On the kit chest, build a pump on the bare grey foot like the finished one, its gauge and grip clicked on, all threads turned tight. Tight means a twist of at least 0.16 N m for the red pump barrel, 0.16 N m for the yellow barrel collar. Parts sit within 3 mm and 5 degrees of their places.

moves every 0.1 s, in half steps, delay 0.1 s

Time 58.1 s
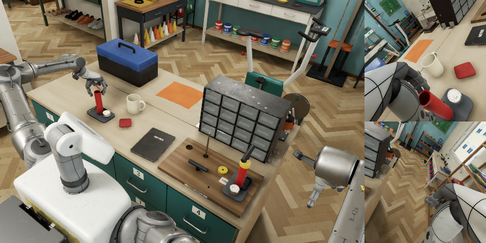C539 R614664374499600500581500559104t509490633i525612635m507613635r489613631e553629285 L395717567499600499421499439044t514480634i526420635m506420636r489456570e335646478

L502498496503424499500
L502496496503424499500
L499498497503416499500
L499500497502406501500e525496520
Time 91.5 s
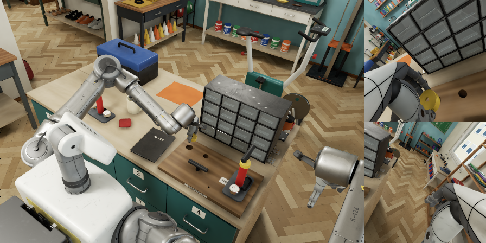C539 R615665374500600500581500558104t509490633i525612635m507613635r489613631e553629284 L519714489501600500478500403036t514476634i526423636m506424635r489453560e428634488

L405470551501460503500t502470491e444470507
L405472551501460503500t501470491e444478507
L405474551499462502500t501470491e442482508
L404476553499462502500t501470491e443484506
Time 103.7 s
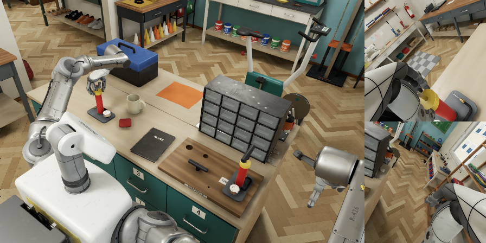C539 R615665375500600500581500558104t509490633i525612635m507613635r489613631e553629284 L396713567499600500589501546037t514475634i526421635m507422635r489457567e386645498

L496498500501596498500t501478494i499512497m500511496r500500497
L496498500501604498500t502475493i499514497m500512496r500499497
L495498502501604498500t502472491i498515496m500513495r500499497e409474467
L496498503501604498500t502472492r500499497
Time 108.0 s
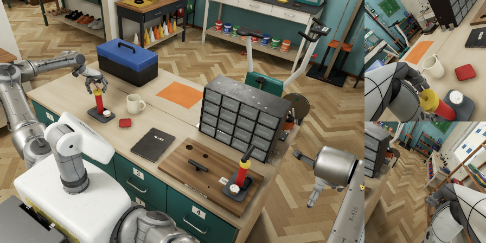C539 R614664374500600500581500558104t509490633i525612635m507613635r489613631e553629285 L395714567499600499420499440051t513483634i526416635m507416635r489456570e335645477

L502498496501422498500
L502498496503420499500
L499498497503412499500
L499498497502404501500e525496520
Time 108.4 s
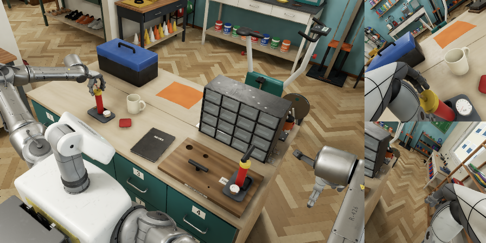C539 R614664375500600500581500558104t509490633i525612635m507613635r489613631e553629285 L396714567500600499468499405051t513483634i526416635m507415635r489456571e333645476

L500498500502398501500
L500496500502396501500
L498498499501394503500e578492550
L498498499501394503500
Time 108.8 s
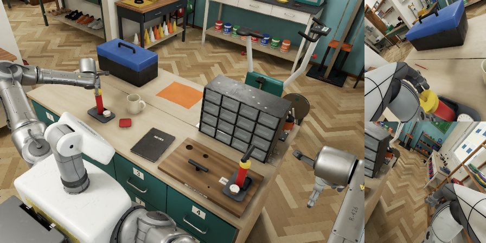C539 R614665375500600500581500558104t509490633i525612635m507613635r489613631e553629285 L396714567502600500543499410051t513483634i526416635m507415635r489456571e344643484

L501496498500394504500
L499496497498394504500e608492548
L499498497499396502500
L501496498499394502500t500499500i500501500m500501500
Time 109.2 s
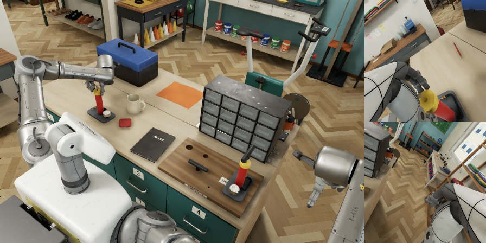C539 R615665375500600500581500559104t509490633i525612635m507613635r489613631e553629284 L395713567501600501595499468051t513483634i526416635m507415635r489456571e364642493

L500498496496394503500e615520536
L500498496496398503500t500492500i500504500m500504500r500500499e621516528
L502496496499414502500t500500501i500501500m500501500r500501500e607520520
L502494496499438502500t500500501
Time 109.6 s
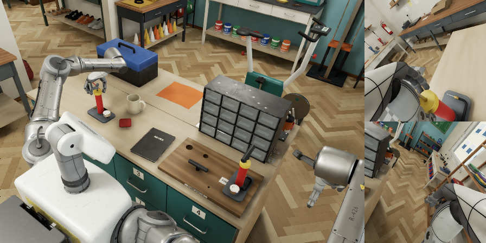C539 R615665375500600500581500558104t509490633i525612635m507613635r489613631e553629284 L396714567500600500590500543046t514479634i526418635m507418635r489456571e386646499

L499496497500466500500t500490499i499506499m500506499r500500499
L497498496500488500500t502479495i499511498m499511497r500500497
Lt500500499i500501500m500501500r500500501
L496498498t500495499i500502500m500501500r500500501
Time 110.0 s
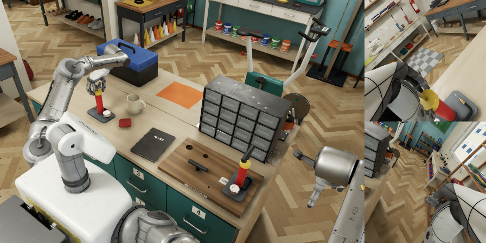C539 R614665375500600500581500558104t509490633i525612635m507613635r489613631e553629284 L396713567500600500578500562038t514476634i525421635m507422634r489457569e390649500

Lt501484497i499507499m500506499r500499499
Lt502471493i499513498m500512497r500500497
Lt502471491i499514497m500512496r500500497
L496498498500502500500t503470491i499515497m500513496r500500497
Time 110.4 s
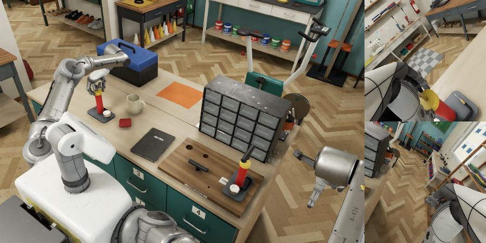C539 R615665374500600500581500558104t509490633i525612635m507613635r489613631e553629284 L396713567500600500579500562037t514475634i526421635m507422635r489457568e391649500

L496498498500520500500t502471491m500514496r500500497
L495498497500544500500t502471491i498516496r500500497
L494500499501570498500t502471491r500499497e448460484
L494500499501592498500t502471491r500499497
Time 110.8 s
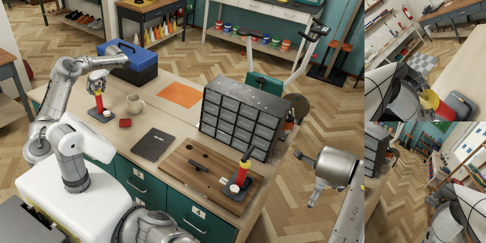C539 R615665375500600500581500558104t509490633i525612635m507613635r489613631e553629284 L396713567499600500591501542037t514475634i526422635m507422635r489457565e383643498

L496500500500604500500t502470491i498515497r500499497
L495500502500606500500t502470491m499513496
L496500503501606498500t502470491r500499498e406480464
L496500503501606498500t502470491
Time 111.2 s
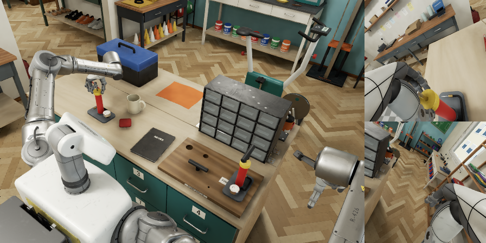C539 R615665374500600500581500559104t509490633i525612635m507613635r489613631e553629284 L396713567499600500595501468037t514475634i526422635m506423635r489455562e363637491

L497500501501608498500t502470491r500498499
L497502501501608498500t502470491
L499502502499606497500t502470491e416512453
L499502502499606497500t502470491
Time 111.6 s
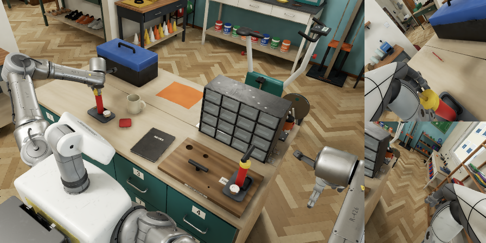C539 R614664374500600500581500559104t509490633i525612635m507613635r489613631e553629285 L395713567499600500543500410036t514475634i526422635m506423635r489453560e343639481

L501502503501602498500t502470491
L500502500502598496500t502470491
L500502500500592496500t502470491m501512496
L502502501499582497500t502470491
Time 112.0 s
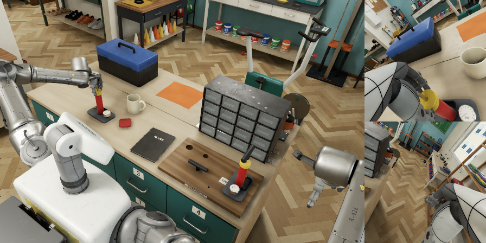C539 R614664374500600500581500559104t509490633i525612635m507613635r489613631e553629285 L395714567499600500469499405036t514475634i526422635m506423635r489453560e334641475

L502502501500576500500t502470491
L502502501500576500500t502470491e516520522
L503500499500578500500t502470490e518538530
L503502499499582497500t502470490
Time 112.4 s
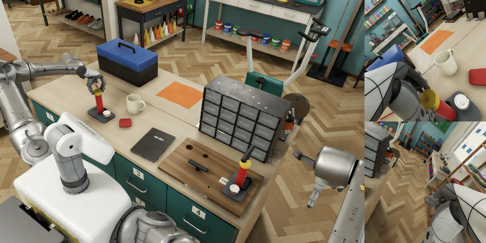C539 R614665374500600500581500558104t509490633i525612635m507613635r489613631e553629285 L395714567499600500426499432036t514476634i526422635m507423635r489453560e335643477

L503502499496592498500t502470491
L504502497498596499500t502470491
L504502497499580497500t502470491
L505502496498556499500t502470490
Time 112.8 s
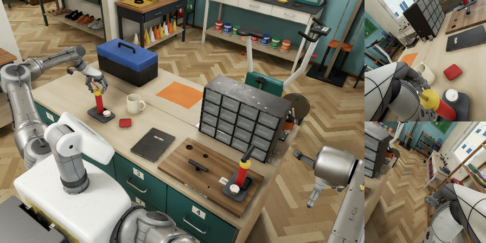C539 R614665375500600500581500558104t509490633i525612635m507613635r489613631e553629285 L396714568500600501400500499036t514475634i526422635m507423635r489453560e349653489

L503502495497528501500t502470491
Lt502470491
Lt502470491
Lt502470491
